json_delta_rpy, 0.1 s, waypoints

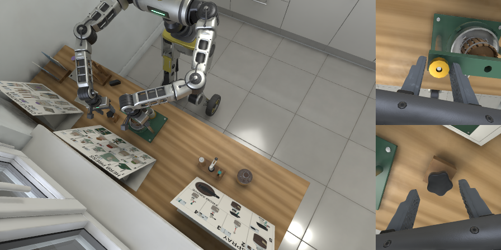R 577 -145 97, 0 1 -100, 60 -80 -1, 60. L 543 122 178, 0 1 -100, -16 -99 0, 36. Base. Camera 699 616 1128, -24 -29 -93, -51 85 -13

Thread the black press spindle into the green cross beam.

{"right": {"position": {"x": -0.1, "y": 0.1, "z": 0.1}, "rotation": {"roll": -0.2, "pitch": -0.4, "yaw": -0.6}}, "left": {"position": {"x": -0.1, "y": -0.1, "z": 0.3}, "rotation": {"roll": -0.2, "pitch": -0.4, "yaw": 51.6}, "grip": 0.34}}
